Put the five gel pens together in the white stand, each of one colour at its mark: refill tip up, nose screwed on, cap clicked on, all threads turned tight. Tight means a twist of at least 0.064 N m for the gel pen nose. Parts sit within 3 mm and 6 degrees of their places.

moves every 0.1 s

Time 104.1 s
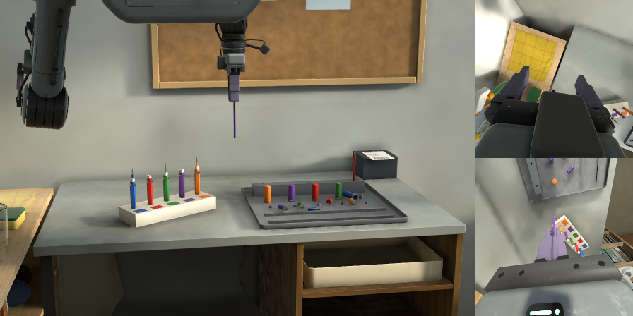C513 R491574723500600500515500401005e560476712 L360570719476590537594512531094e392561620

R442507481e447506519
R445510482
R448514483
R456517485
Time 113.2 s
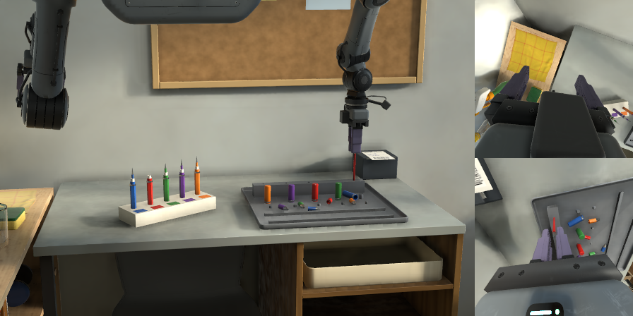C513 R585618751500600500514500401015e583496695 L360570719476590537594512531094e392561620

R500512500
R501507500
R500504500
hold
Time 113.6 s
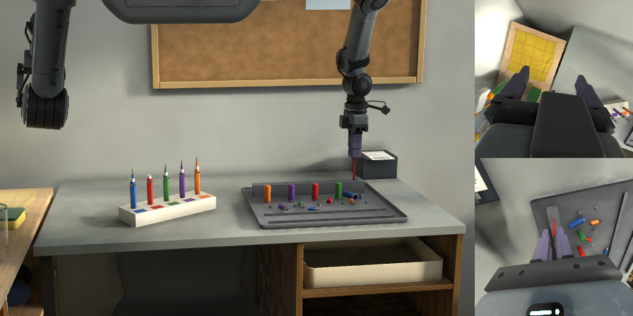C513 R585621751500600500514500401015e581499696 L360570719476590537594512531094e392561620

hold
R500500500500500500485
hold
hold
hold
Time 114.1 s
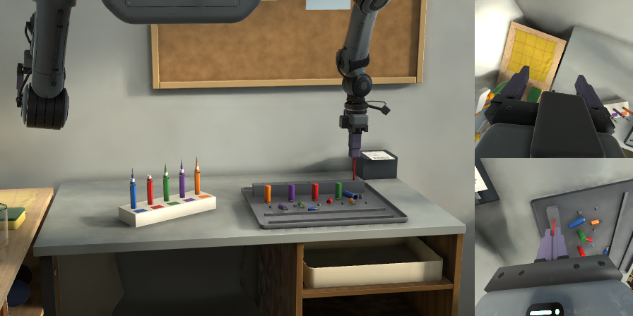C513 R585621751500600500514500401005e581499696 L360570719476590537594512531094e392561620

hold
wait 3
R500492500500500500504
R500482500
R501472501
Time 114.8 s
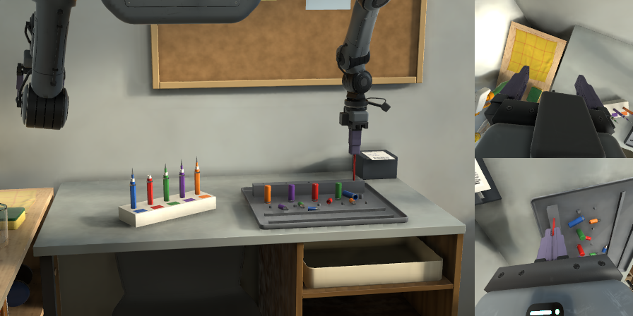C513 R585617751500600501514501401004e583496695 L360570719476590537594512531094e392561620

R499465500
R492457497499501500500e516473490
R484452494499502500500e516470488
R473453490500504500500
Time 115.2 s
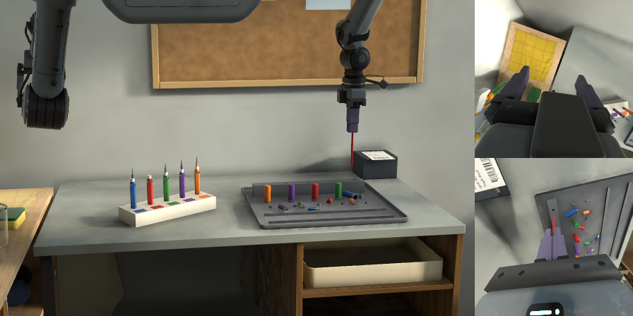C513 R581599750500600500513500401005e591485690 L360570719476590537594512531094e392561620

R462458485499505500500
R454464482499505500500
R450469481499505500500
R447475480499505501500e498490503
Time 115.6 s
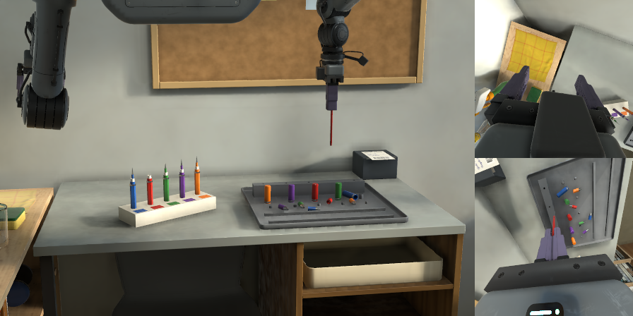C513 R563582742501600501505501400005e595478686 L360570719476590537594512531094e392561620

R444479480499505501500
R443483479499505500500
R443486478500504500500
R443488478500504500500e480495521
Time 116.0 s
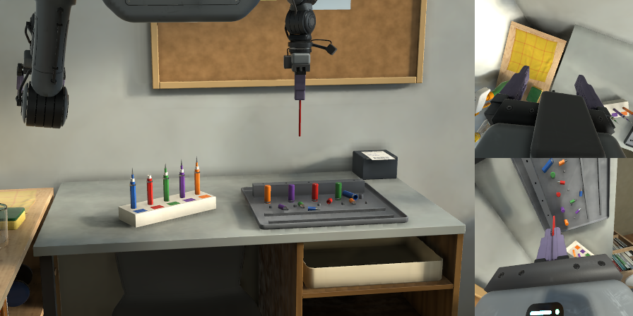C513 R541575734501600500499500400005e590476691 L360570719476590537594512531094e392560619

R443490479499505500500e474495526
R443493479499505501500e472498526
R442495478499505501500e466499528
R442496478500505500500e459496529 Le500499500
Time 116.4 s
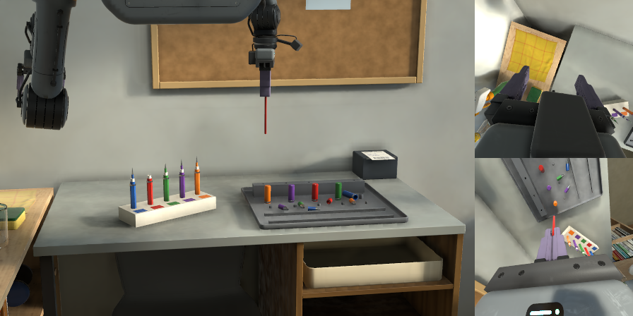C513 R513571723500600500491500400005e577474703 L360570719476590537594512531094e392561619

R442498478500505500500e453492529
R443500478500505500500e450496526
R443501479500505501500e446501523 Le501498500
R442503478499505501500e443504519
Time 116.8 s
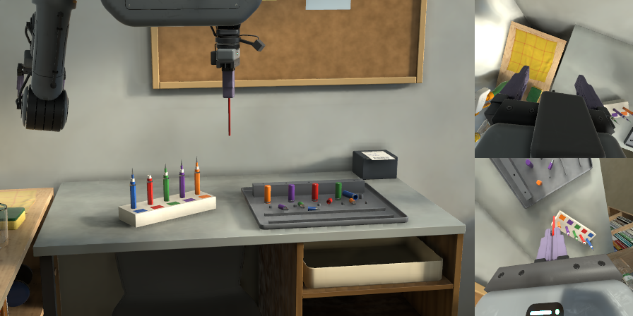C513 R491570715500600501484501401005e555473714 L360570719476590537594512531094e392562620

R442506478499505501500e438497515
R443509478500505500500e435501510
R444510480501505500500e438509505
R446514480500505500500e442515501
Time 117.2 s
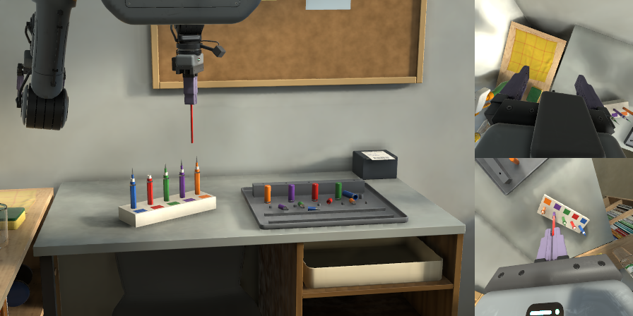C513 R463574704501600500475500403005e527474719 L360570719476590537594513531094e392561620

R449517481500505501500e448517496
R457520484500505501500
R466521487500504501500
R476522491500504500500
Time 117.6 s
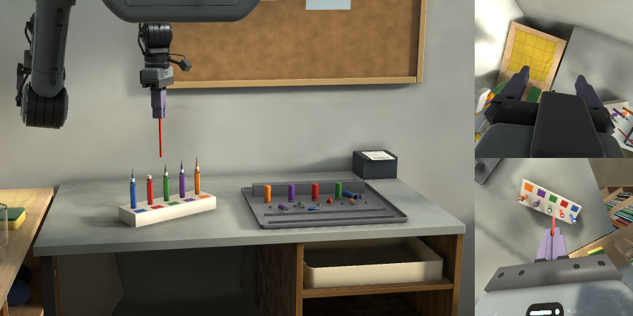C513 R443582697500600500468500405005e507483716 L360570719476590537594513531094e392561619

R484521494500504500500
R492517497
R497513499500501501500
R499507500500501500500
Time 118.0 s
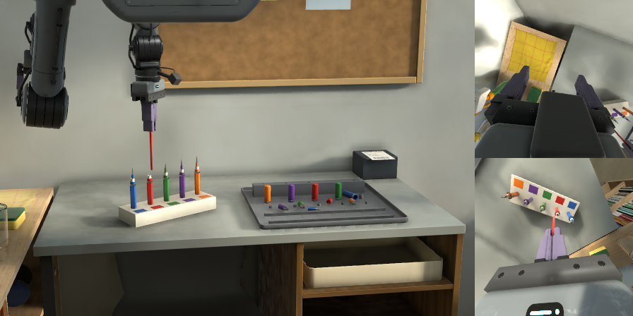C513 R439590695500600500465500406005e502489714 L360570719476590537594512531094e392561619

hold
hold
hold
hold
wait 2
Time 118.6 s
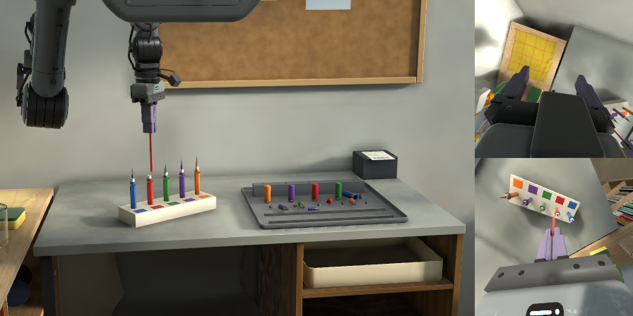C513 R439591695500600500464500407005e502489714 L360570719476590537594512531094e392561619

R500500498500500498500
R499500496499500496500
R498500495498500494500
R498501495498500494500
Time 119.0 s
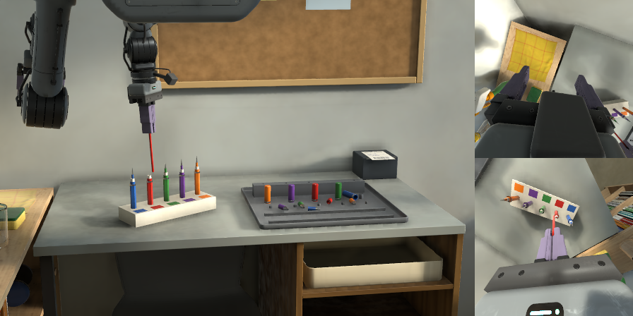C513 R438591693507600498464500407005e498489713 L360570719476590537594512531094e392561619

R498501495498500495500
R499501497499500496500
R500502498
R500503499500500499500
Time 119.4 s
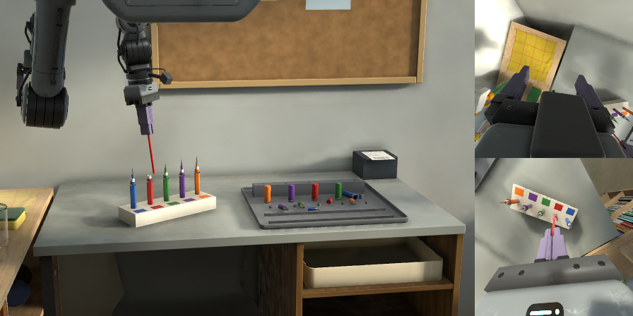C513 R438591692511599497464501407005e493490711 L360570719476590537594512531094e392561619

R500503500
R500504500
R500505500
R500505500
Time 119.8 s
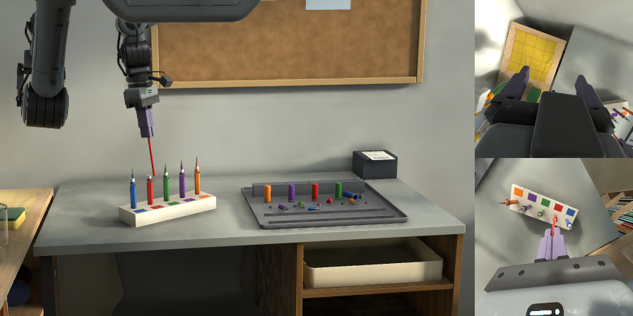C513 R438593692512599497464501407005e493491710 L360570719476590537594512531094e392561619

R500503501
hold
R500500500
hold
R500501500
R500507500e498501499
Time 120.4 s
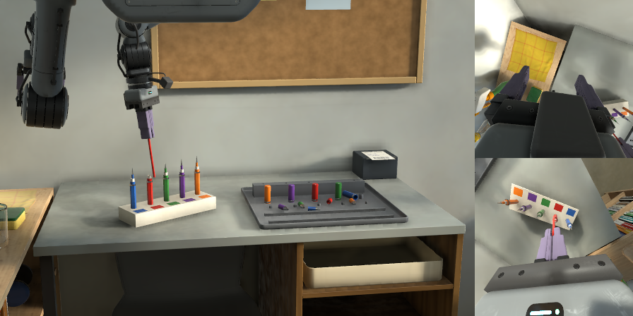C513 R438594692512599497464501407005e492492710 L360570719476590537594512531094e392561619

R500514500e497505498
R500523500e497512496
R500531500
R499536499
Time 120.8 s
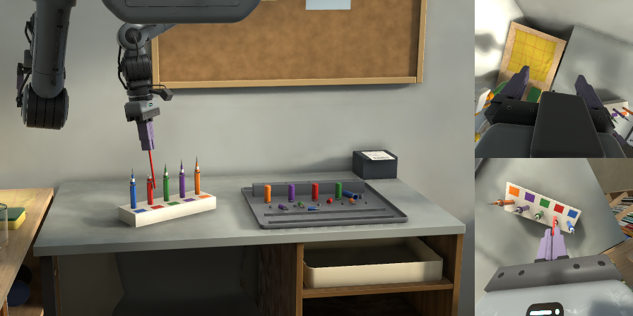C513 R438604692512599497464501407005e491497708 L360570719476590537594512531094e392561620

R500536499e500530490
R501530500e502528491
R500522500e502522492
R501517500500500500504e503517494
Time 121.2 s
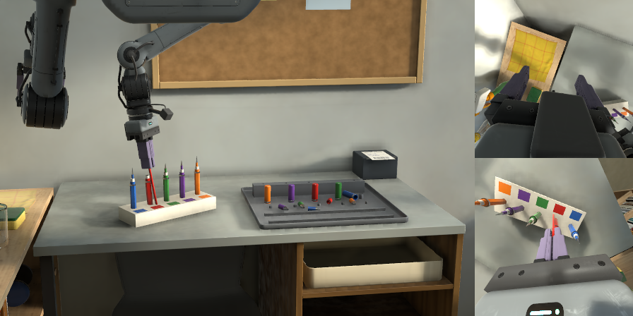C513 R437615693512599496464501407005e490507704 L359570719476590537594512531094e392561619

R503514499e503514496
R503511498
hold
hold
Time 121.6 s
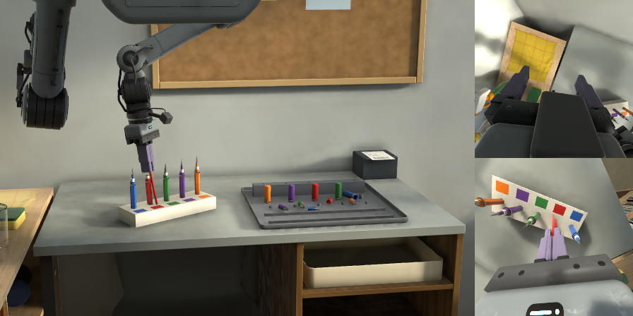C513 R437617693512599497464501407005e491510703 L359570719476590537594512531094e392561620

hold
hold
hold
R503507498500500500510
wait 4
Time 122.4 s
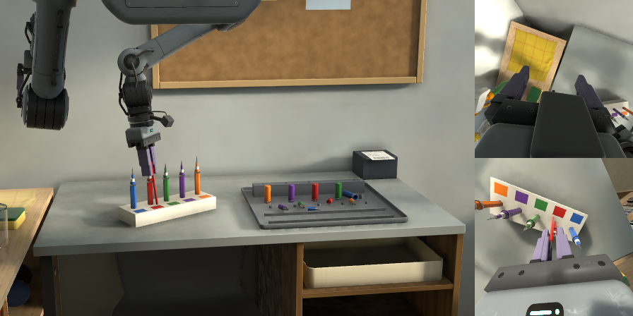C513 R438619692512599496464501407015e491511703 L360571719476590537594512531094e392561620

hold
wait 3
R500500500500500500495
hold
hold
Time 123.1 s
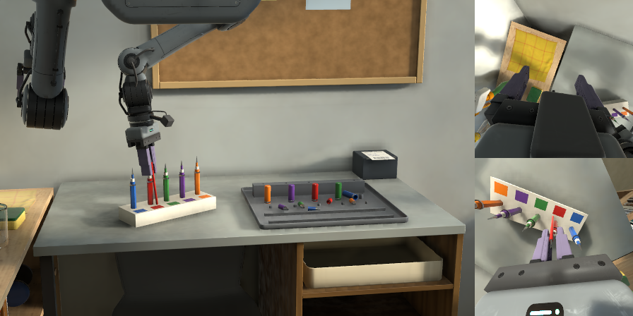C513 R438619692512599497464501407015e491511703 L360570719476590537594512531094e392561620

hold
hold
R500500500500500500497
hold
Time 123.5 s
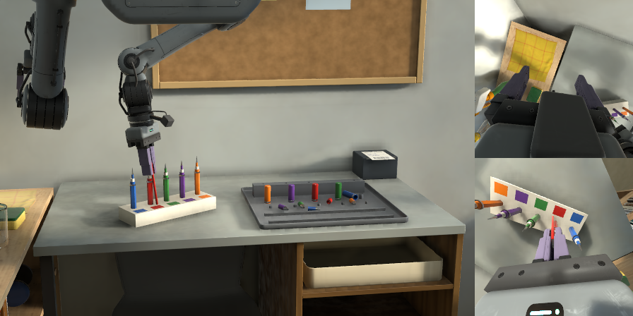C513 R438619692512599497464501407008e491511703 L360570719476590537594512531094e392561620

hold
hold
R500500501500500500497
hold
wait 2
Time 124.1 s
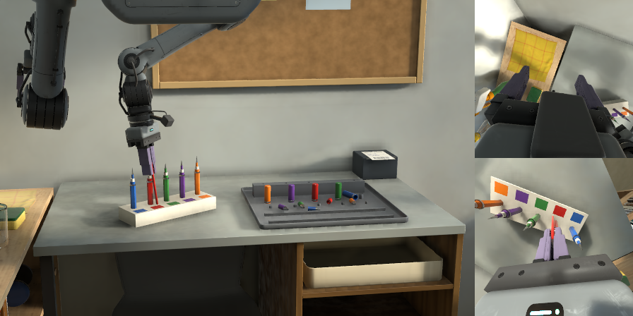C513 R438619692512599497464501407008e491511703 L360570719476590537594512531094e392561620

R500498499
R500494499
R500486500500500502500
R501479500
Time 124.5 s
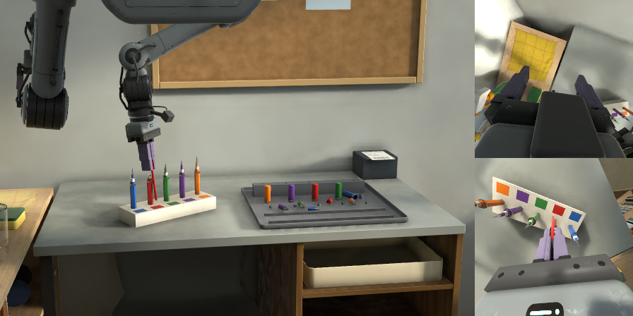C513 R438614692510599497464501407008e492509705 L360570719476590537594512531094e392561620

R503473500501500503500
R503470499501500504500
R502470502501500504500
R499474504501500503500
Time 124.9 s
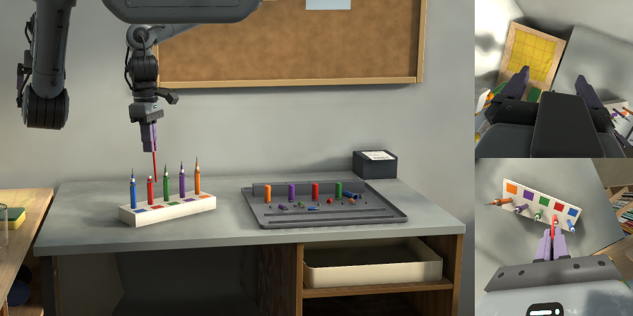C513 R439603692505600498464500407008e499503710 L360570719476590537594512531094e392561620

R496481507501500503500
R495487509e502488504
R495493507
R496497505
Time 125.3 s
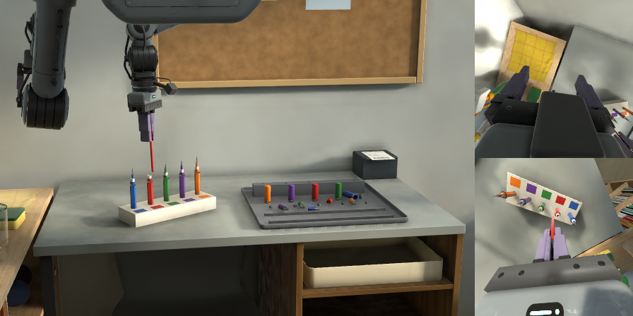C513 R437596696503600499464500407008e500498712 L360570719476590537594512531094e392561620

hold
R500500501
hold
hold
hold
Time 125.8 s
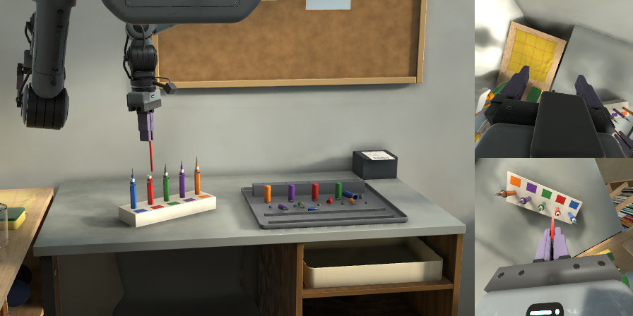C513 R437596696503600499464500407008e500498712 L360570719476590537594512531094e392561620

R499501494500500502500
R498501490500500503500
R498502491501500502500
R498503495501500501500
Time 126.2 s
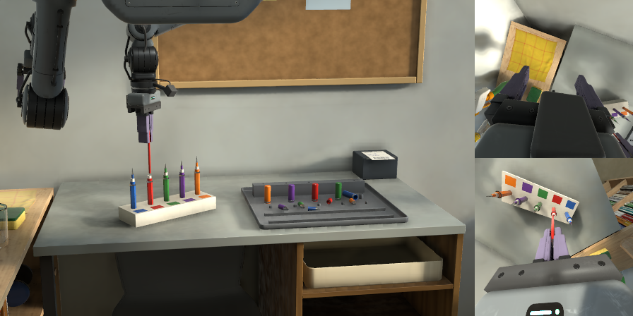C513 R436597693500600500464500407008e501499712 L360570719476590537594512531094e392561620

R499504497500500501500
R501505499
R501505500
R499505500
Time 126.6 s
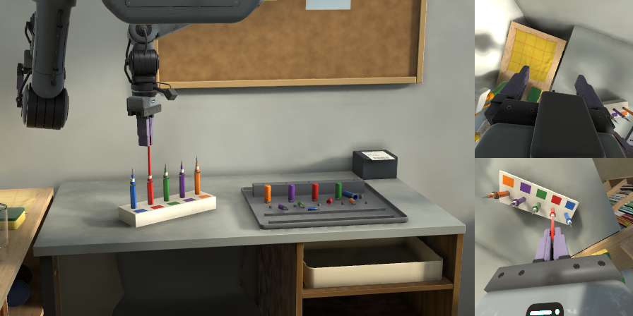C513 R436599692499600500464500407008e501500711 L360570719476590537594512531094e392561620

R499503500
hold
hold
R500505500
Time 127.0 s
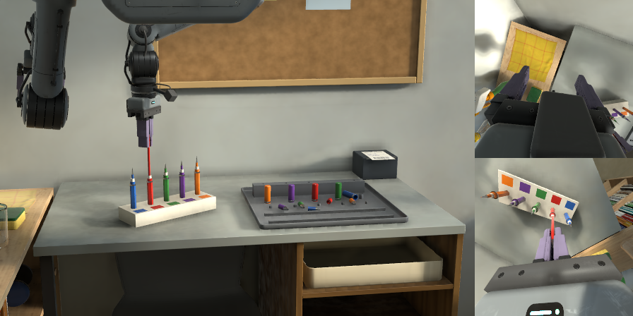C513 R436600693499600500464500407008e501501711 L360570719476590537594512531094e392561620

R500512500
R500519500
R500524500
R500528500
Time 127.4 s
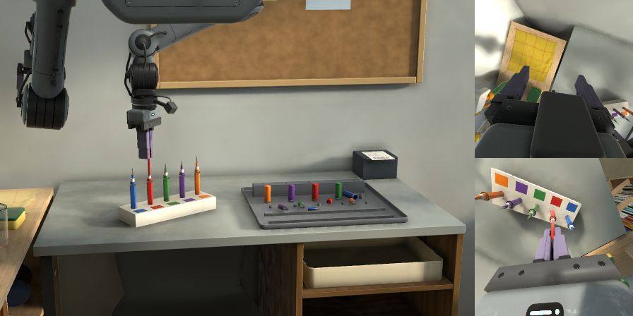C513 R436608692499600500464499407008e500505709 L360570719476590537594512531094e392561620

R500528500
R501523500e496510494
R500517500
R500511501
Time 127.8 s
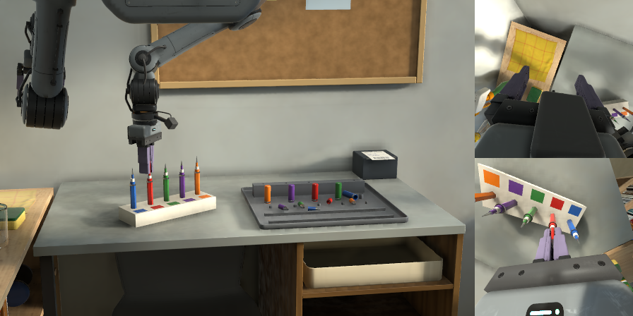C513 R436618693499600500464499407008e498510706 L360570719476590537594512531094e392561620

R500506500
hold
R500500500
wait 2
R500500500500500500507
hold
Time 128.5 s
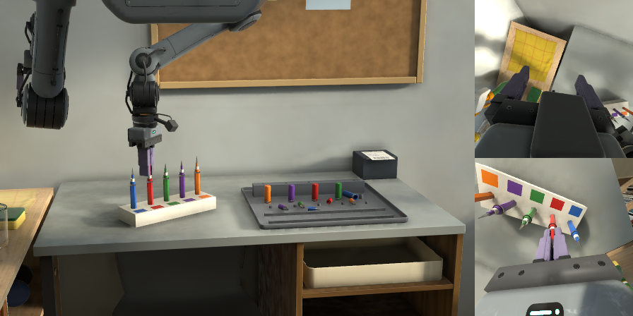C513 R436619693499600500464500407008e498511706 L360570719476590537594512531094e392561620

hold
hold
hold
hold
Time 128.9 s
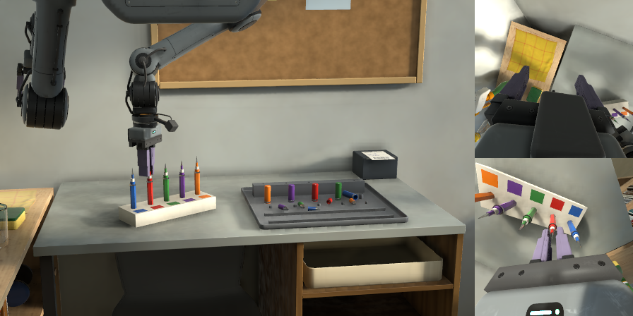C513 R436619693499600500464500407015e498511706 L360570719476590537594512531094e392561620

hold
hold
R500491500
R501482500500500500506
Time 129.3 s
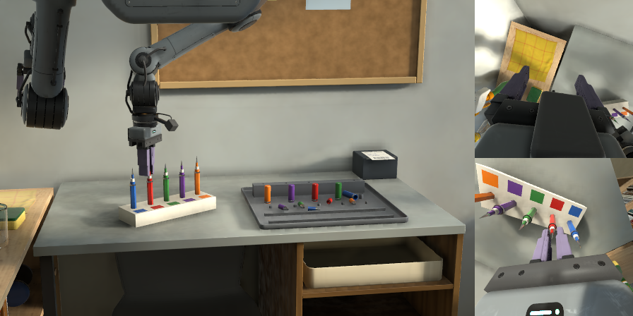C513 R436618692499600500464499407015e498511706 L360570719476590537594512531094e392561620

R507477502
R516477502
R533486505501502501500e535488515
R548495507501504504500e553492515
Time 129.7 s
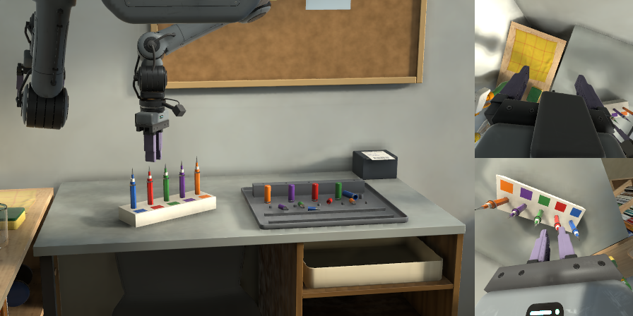C513 R441609693498600500464500407021e507505712 L359570719476590537594512531094e392561620

R558502508502507506500e568496511
R561505509503509507500e575497504
R560507508504509508500e578498496
R561509508505509508500e579497488
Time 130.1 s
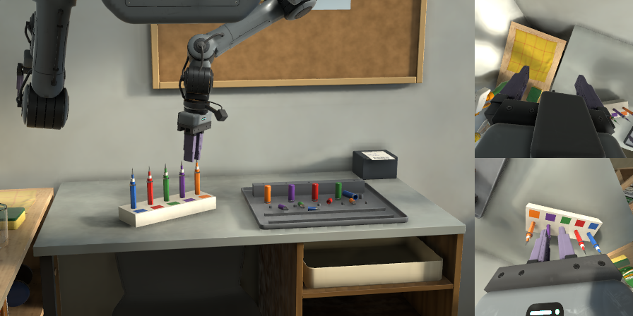C513 R469611698488599506452500412021e539504714 L360570719476590537594512531094e392561620

R560510508505509508500e577497479
R559512509505509508500e579501467
R559514510505509508500e576504456
R559517509505509507500e570505448
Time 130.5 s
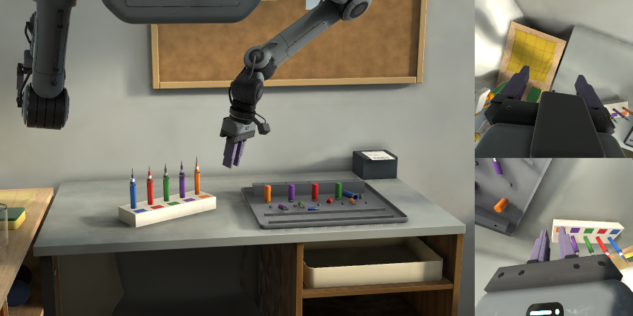C513 R495616702478596516441500420021e573504700 L360570719476590537594512531094e392561620

R557520509506509507500e555503450
R553522509506509507500e541504454
R544523509507509507500e528507462
R536525508507508506500e515510474
